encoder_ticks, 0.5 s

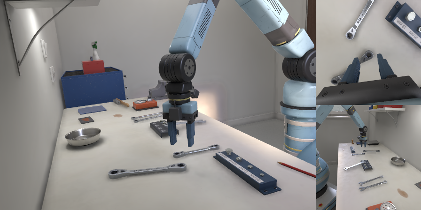R joints -38 38 25 107 -24 41 -13, 505 527 87, 0 0 -100, -100 0 0, 47. Camera 217 1195 372, 46 -86 -22, -89 -46 -9
1614,2476,2333,3262,1779,2509,1896,47

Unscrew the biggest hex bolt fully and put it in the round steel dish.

1468,2384,2180,3401,1927,2420,2425,47
